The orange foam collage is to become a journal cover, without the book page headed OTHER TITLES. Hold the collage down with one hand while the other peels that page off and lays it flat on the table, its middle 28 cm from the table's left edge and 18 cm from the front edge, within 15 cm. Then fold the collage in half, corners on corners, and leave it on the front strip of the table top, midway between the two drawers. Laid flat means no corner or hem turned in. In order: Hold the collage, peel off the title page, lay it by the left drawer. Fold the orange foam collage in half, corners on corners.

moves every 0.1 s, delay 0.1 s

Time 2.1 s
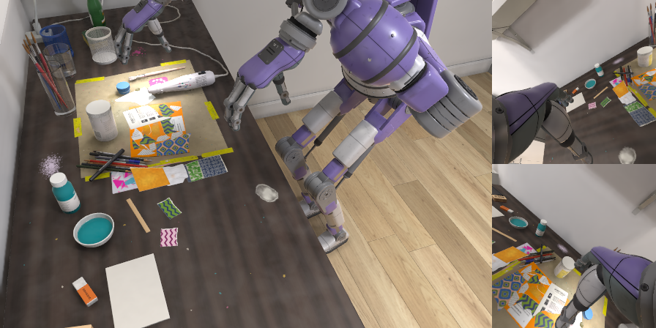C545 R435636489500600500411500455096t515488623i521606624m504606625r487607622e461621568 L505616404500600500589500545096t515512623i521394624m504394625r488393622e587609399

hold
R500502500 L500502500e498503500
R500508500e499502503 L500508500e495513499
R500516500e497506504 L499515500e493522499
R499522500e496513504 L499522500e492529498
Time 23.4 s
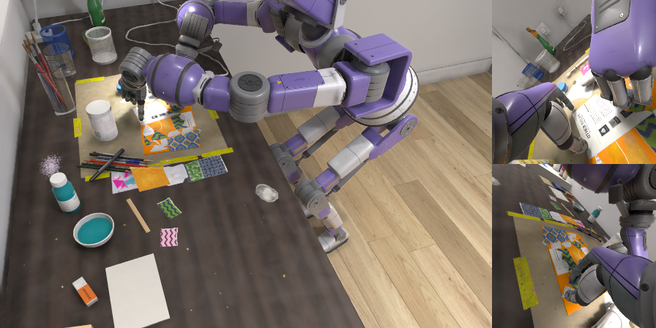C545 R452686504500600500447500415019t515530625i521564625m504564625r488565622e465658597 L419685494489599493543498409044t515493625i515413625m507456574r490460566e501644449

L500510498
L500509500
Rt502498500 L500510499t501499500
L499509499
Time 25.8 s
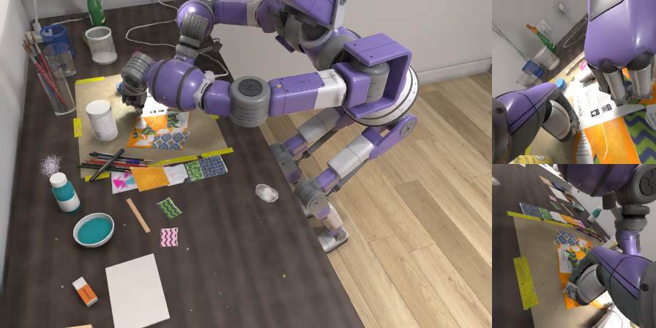C545 R452687504500600499447500415009t516537622i521561624m504561624r488559622e465658598 L419688493488599493544499410000t516458619i518448620m507456569r490460561e501645449

Rt499498501m500500501r500499500 Lt500511504i498489504m500500497r500499497
Ri500499500r500498500 Li498490504r500499499
Rt499499500 Lt500509503m500500502r500499502
Rt499499500 Lm499500504r500500504
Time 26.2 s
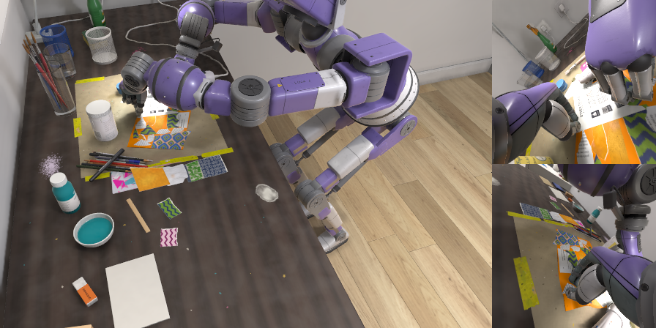C545 R452687504500600499447499415012t516534624i521562625m504561625r488558622e465658598 L419687494488599493544499410000t516461622i516443623m507456566r490459559e501645449

Rt499499500 L500503499i499494502m500500502
L500500499t500511502i499490502m500500502r500501503
Rt499499500i500500501 L500496499t500518502i499483501m500501503r500501503
L499494500t500519501i499482500m500501504r500500503
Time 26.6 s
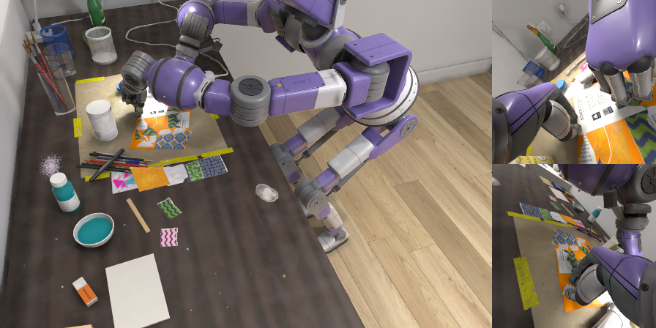C545 R452687504500600499447500415013t516533624i521561625m504561625r488557622e465658598 L419687493488599493544499410009t515470624i515435625m507456570r490460563e501644449

Ri500501500 L499492500t500514500i500488500m500500502r500500502
R501503500500498500500 L500494500t500507500m500499502
R502503499500495500500t499501500 L501497500t500502500
R502502499501494499500 L502498499500501500500
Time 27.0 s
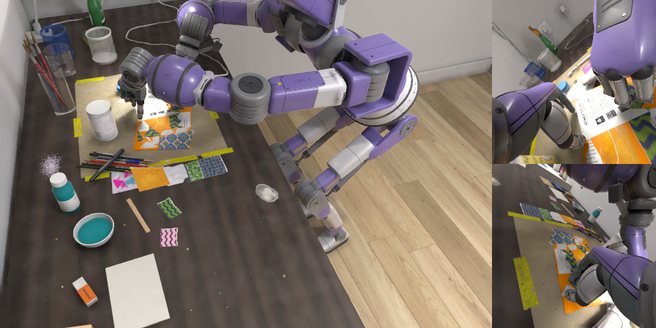C545 R452687503500600499449499414015t516531624i521561625m504562625r488557622e465658598 L419684493488599493544499410033t515487625i515420626m507456574r490460566e501643449

R502502499501495499500 L502499499500502500500
R502502499500495500500 L504499498501504500500
R502502499500494500500 L505500498501506500500e501498496
R502502498500494500500 L505501498501507500500
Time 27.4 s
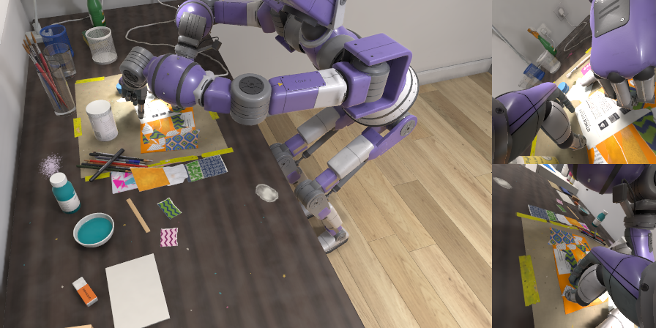C545 R453686503500600500456500410016t515531624i521561625m504562625r488557622e465658598 L420683493488599494540499408033t515487625i515420626m507456574r490460566e502643447

R503502498500494500500 L505501498501507500500
R503502499500495500500 L506501498501508500500
R502503499500495499500 L505501498501508500500
R502503499500494499500 L505502498501507500500
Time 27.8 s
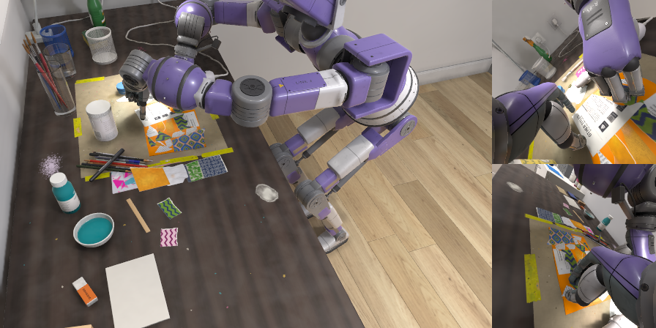C545 R453686503500600500463500407016t515531624i521561625m504562625r488557622e465658598 L423684492487599497530501405033t515487625i515420626m507456574r490460566e502644446

R502502498500495500500 L505501499501506500500
R502502499500497500500 L505501498501506500500
L503501499500505500500
L501501499
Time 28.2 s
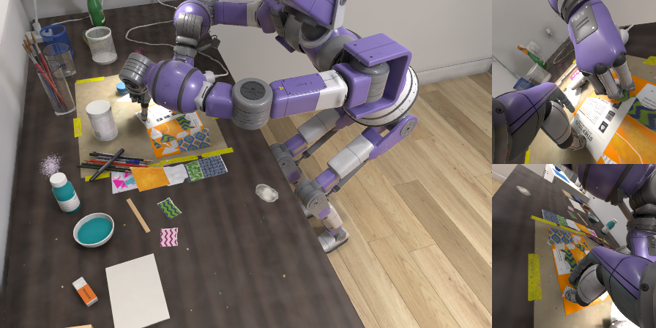C545 R454686502500600500468500405016t515531624i521561625m504562625r488557622e465658597 L425684492486599499521502402033t515487625i515420626m507456574r490460566e502645446

L500500500500501500500
hold
L500500500
L501500499500498500500
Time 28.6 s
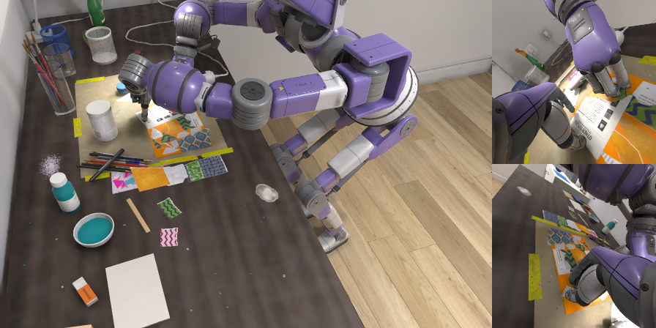C545 R454686502500600500468500405016t515531624i521561625m504562625r488557622e465658597 L425684491486599499519502402033t515487625i515420626m507456574r490460566e502645446

L502500495500495500500
L502501491500491500500
L502502490500490500500
L503504491500491500500
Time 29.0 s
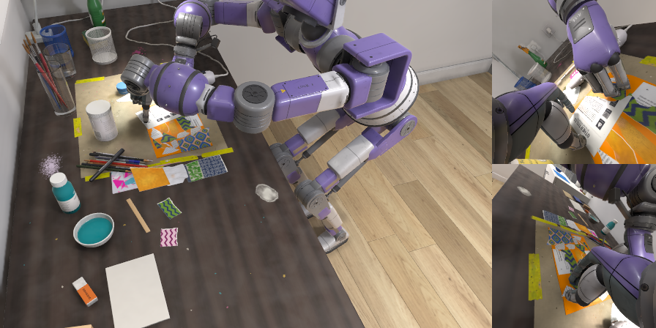C545 R454686502500600500468500405016t515531624i521561625m504562625r488557622e465658597 L426684489486599498528502404033t515487625i515420626m507456574r490460566e504645440

L502506495
L500506498
L500505500
L500503500
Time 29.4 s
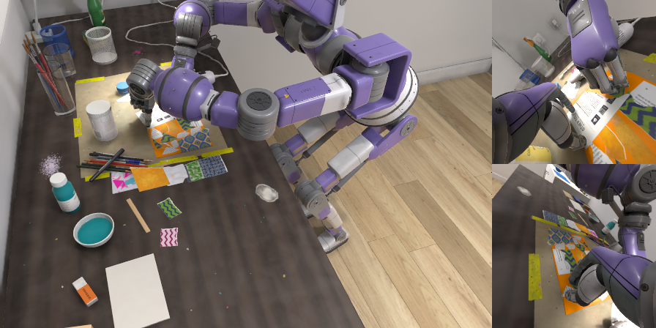C545 R454686502500600500468500405016t515531624i521561625m504562625r488557622e465658597 L426686487486599497534502406033t515487625i515420626m507456574r490460566e505646438

hold
Lt501500500
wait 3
L500503500
hold
Lt502500500i500500499
hold
hold
L499504500
L499505500498499499500
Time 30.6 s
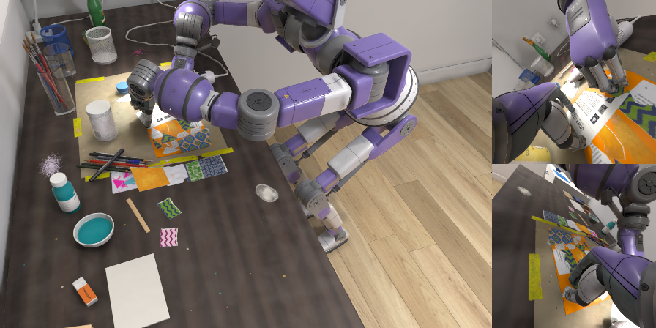C545 R454686502500600500468500405016t515531624i521561625m504562625r488557622e465658597 L426686487486599497534502406034t514487624i515420625m507456574r490460566e505646438

L500505500497499499500i500500501
L500505500498500499500
hold
hold
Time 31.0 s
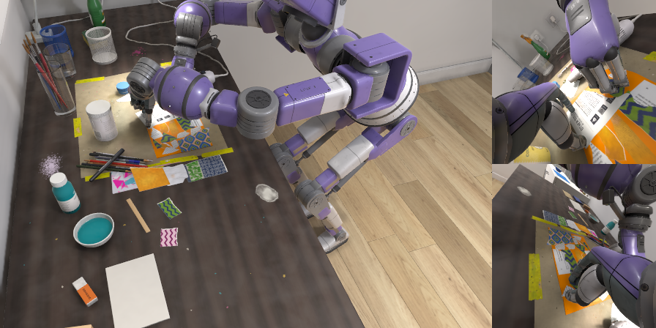C545 R454686502500600500468500405016t515531624i521561625m504563625r488557622e465659597 L426686487487599494534499406033t515487624i515420625m507456574r490460566e505646439

Lt501500500i500499500
L500506499500500500500
L500506499501500500500i500498500
hold
hold
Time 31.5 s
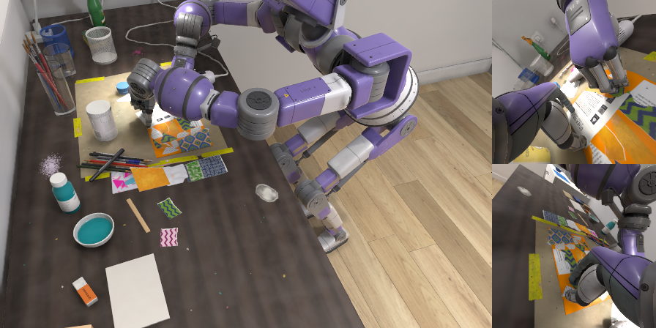C545 R454686502500600500468500405016t515531624i521561625m504563625r488557622e465659597 L426687487486599496534501406033t515487624i515420625m507456574r490460566e505646438

Lt500496500i500503500
L499505499t500495500i500505500
hold
hold
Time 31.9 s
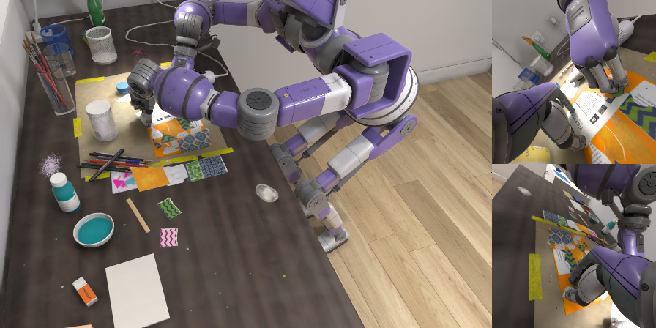C545 R454686502500600500468500405016t515531624i521561625m504563625r488557622e465659597 L426687487487599496534500406032t515486624i515422625m507456574r490460566e505646438

Lt500495500i501505500
hold
Lt500500501
L500506499i500505500
hold
Li500505500
L499506498i500506500
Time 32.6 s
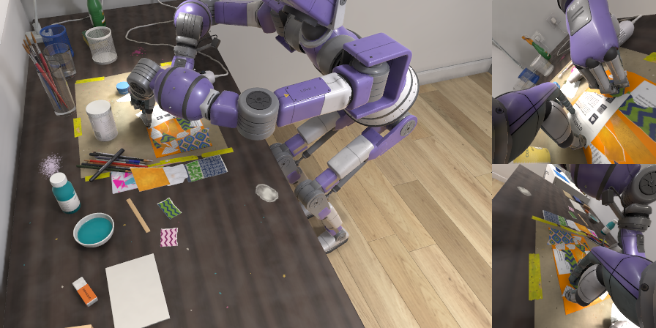C545 R454686502500600500468500405016t515531624i521561625m504563625r488557622e465659597 L426686488487599495534500406031t515486625i514425626m507456574r490460566e505646438

hold
Li501507500
Lt500499499i501508499
hold
L500505498t500496499i501505499
L500505498t501489499i502511498m500500498r500500499
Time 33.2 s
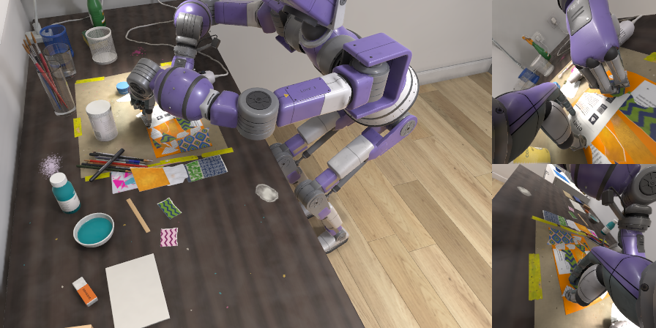C545 R454686502500600500468500405016t515531624i521561625m504563625r488557622e465659597 L426686488486599496534501406029t515487624i515429625m507456574r490460566e505646438

L500506498t501483498i503517496m500500497r500500497
Lt501482497i503518495m500500497
Lt501484497i502514496m500500497r500500497
Li501509498m500500497r500500497
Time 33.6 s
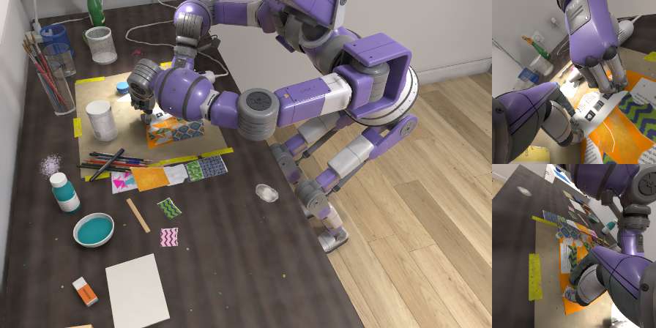C545 R454686502500600500468500405016t515531624i521561625m504563626r488557622e465659597 L426687487487599496534500406006t516471622i517445622m507456570r490460563e505646438

Lt500492499i500507499m500500497
Lt500493499i500507498m500500497r500500497
Lt501492499i501508498m500500497
Lt500491498i501508498m500500497r500499497
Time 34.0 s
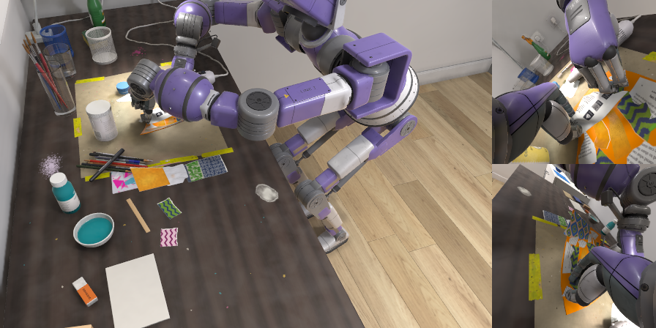C545 R454686502500600500468500405016t515531624i521562625m504563626r488557622e465659597 L426687487487599496534500406000t516467622i517448622m507456566r490460559e505646438

Lt501490498i502509498m500500497
Lt501489498i502510497m500499498r500499498
Lt501488497i502511496m500499498r500499499
Li501512496r500499499
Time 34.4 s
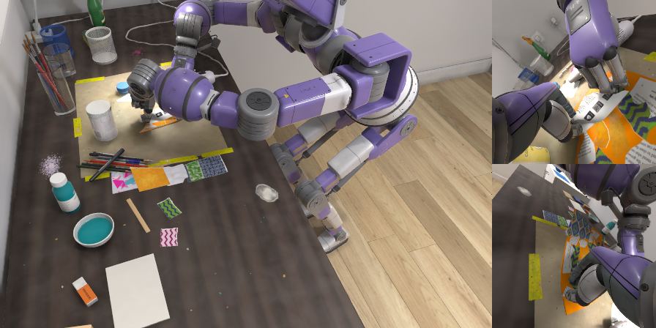C545 R454686502500600500468500405016t515531624i521562625m504563626r488557622e465659597 L426687488487599496534501406000t516467623i517449623m507455563r490458556e505646438

Lt500487496r500499499
Li502512495
Lt501485496i502513495
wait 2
Lt501484495i503514494
Lt501485495i502512495
R499504500 L499504498t501488496i502510496
L499503498t500490497i501508497
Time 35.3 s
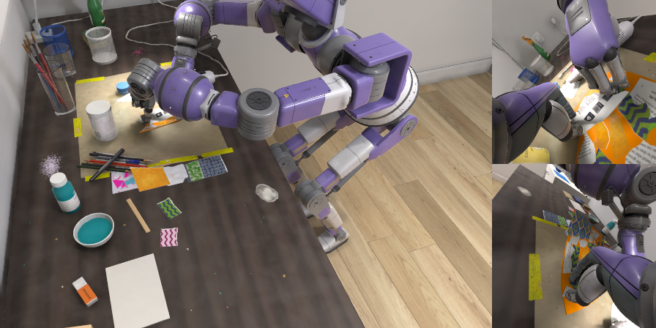C545 R454686502500600499468499405017t515531624i521562625m504563625r488557622e465659597 L426686488487599496534501406000t516468624i517450624m507455562r490457556e505646438

R500505500 L498502498t500491498i501507498
L498501498t500492498i501506498
L497500497
L495499497t500492498i501505498m500500501r500500501
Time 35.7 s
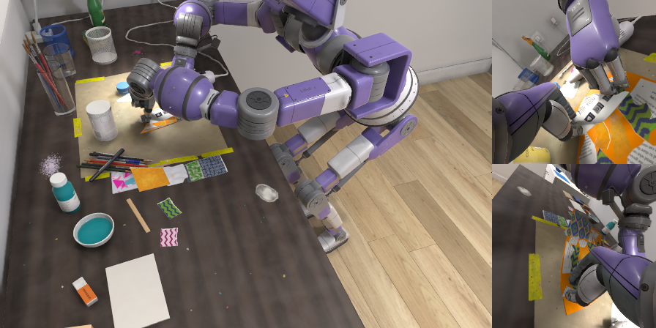C545 R454686502500600499468500405017t515531624i521562625m504563625r488557622e465659597 L426686487487599496534500406000t516468624i517450625m507455562r490457556e505646439

L494499497
L493498496m500500502
L493498496t499494498i501505498r500500501
L493498496
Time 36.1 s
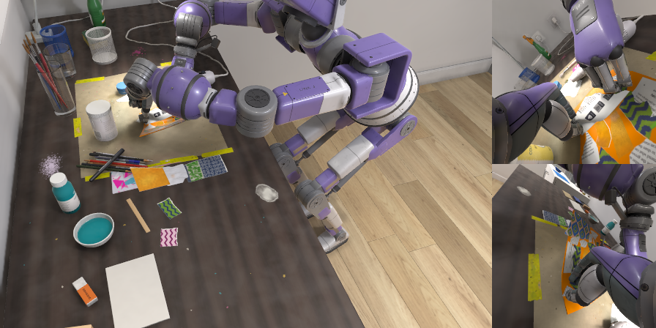C545 R454686502500600499468499405016t514531624i521562625m504563625r488557622e465659597 L424685487487599496534500406000t517467624i517449625m507455564r490457557e504646441

L493498496m500501501r500501501
L493498497t499496499i500504499
L494497498r500500501
L495497498m500500501r500500501
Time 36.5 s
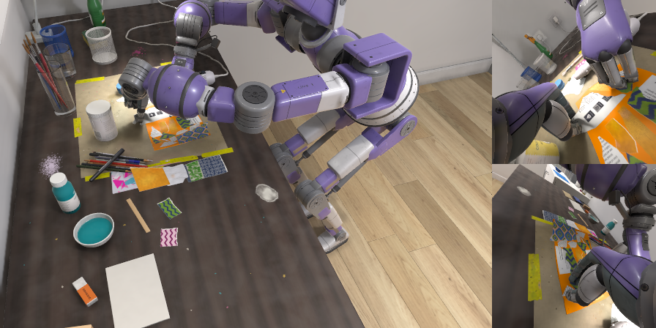C545 R454687502500600499468499405016t514531624i521562625m504563625r488557622e465659597 L422684485487599496534500406000t516465623i517451625m507456565r490458558e503645444

L497498498
hold
hold
L499492498t500493498i501507497m500500499
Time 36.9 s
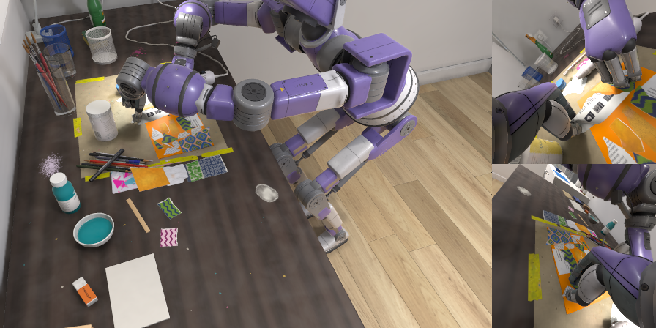C545 R454687502500600499468499405016t514531624i521562625m504563625r488557622e465659597 L421684485487599496534500406000t515465624i517451625m507456566r490458559e502644445

L500484495t500492498i501508497m500499498r500499499
L502474489r500499498
L506470481m500499498
L513469471500497500500t500491498r500500498e513483475
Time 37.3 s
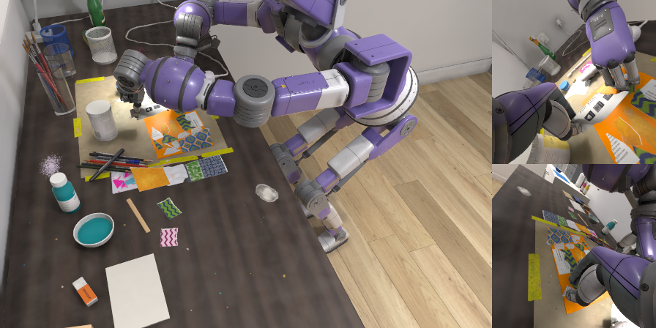C545 R454687502500600499468499405016t514531624i521562625m504563625r488557622e465659597 L422674480487599495534500406000t516465624i517451625m507455564r490457557e503640443

L519474464500494500500e520486463
L524480458500492500500i502509497e526492457
L527487455500492499500e531497457
L528492454500491499500t501491497i502510496e532499460
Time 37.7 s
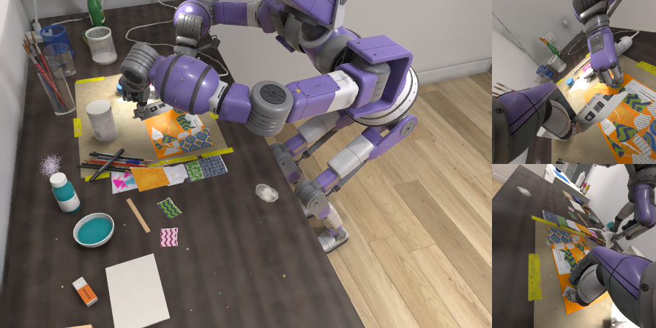C545 R454687502500600499468499405016t514531624i521562625m504563625r488557622e465658597 L431665463487599494544500410000t516465624i518451625m507455563r490457556e514636426

L528496453500491499500t500488497i501511496e534501463
L529500453500491499500e535503466
L528501454500491500500e537504469
L529503455500491500500e538504472
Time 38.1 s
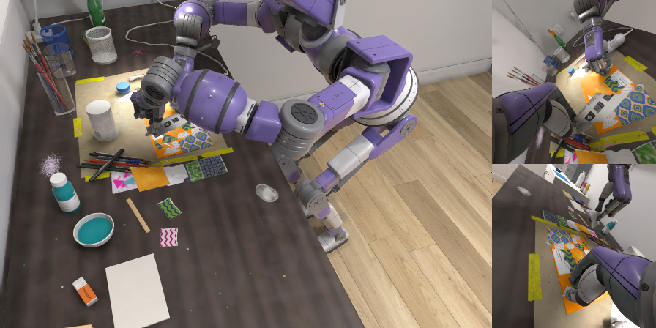C545 R454687502500600499468499405016t514531624i521562625m504563625r488557622e465659597 L444664443488599492555500417000t515464624i517450625m507455563r490457556e529637411

L529504455500492499500
L529503454500492499500
L529503453500491499500
L528503455500491500500e536503485
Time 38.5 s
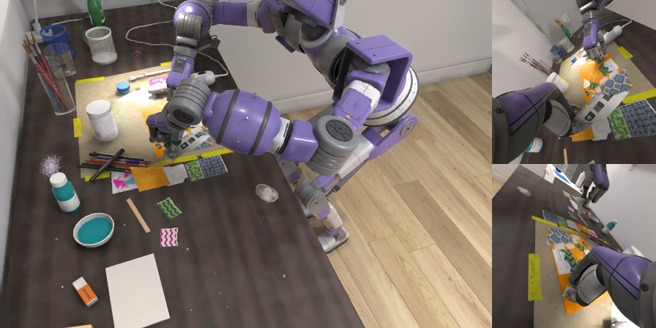C545 R454687502500600499468499405016t514531624i521562625m504563625r488557622e465659597 L456665424489599491566500424000t515464624i517450625m507455563r490457556e544639402

L529504455500491500500e535502487
L529503455500491499500e533502490
L529504454500491499500e531503492
L528503454500491500500e529504494
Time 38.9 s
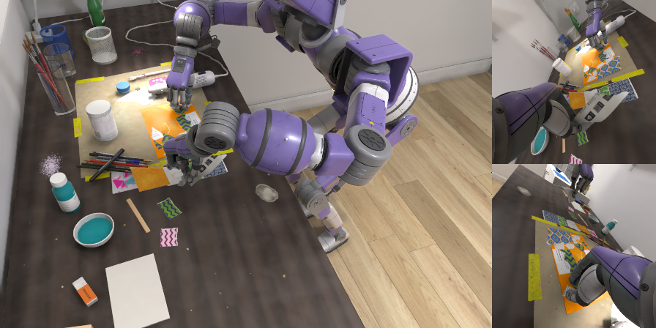C545 R454687502500600499468499405016t514531624i521562625m504563625r488557622e465658597 L468667405490599489575500434000t515464624i517450625m507455563r490457556e559640397

L529504453500491500500e528503495
L529507454500491499500e527503497
L529512456500491499500e524503497
L527518458499491500500
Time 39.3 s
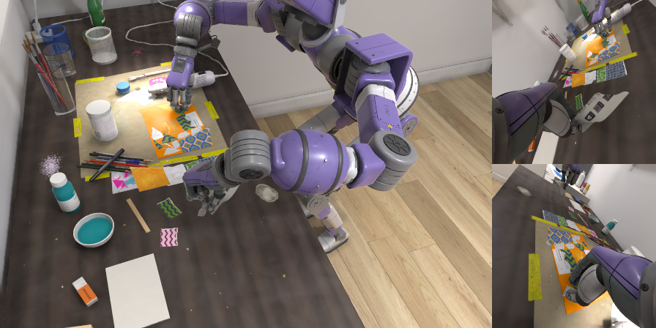C545 R454687502500600499468499405016t514531624i521561625m504563625r488557622e465658597 L481670385492599489583500444000t515464624i517450625m507455563r490457556e570642395

L525525462499492500500
L520528470500494500500
L515528478500496500500
L509524487
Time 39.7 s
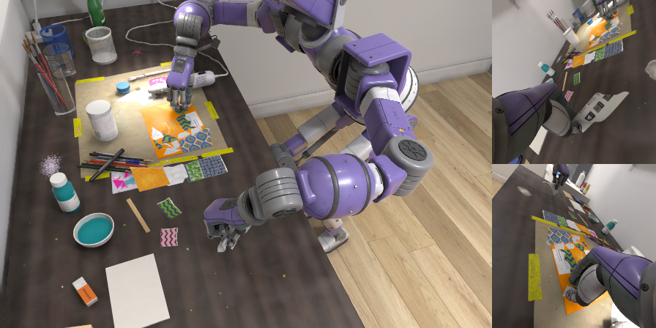C545 R454687502500600499468499405016t514531624i521561625m504563625r488557622e465659597 L490681372493599488588500452000t515464624i517450625m507455563r490457556e577645395

L504519494
L500511499
hold
hold
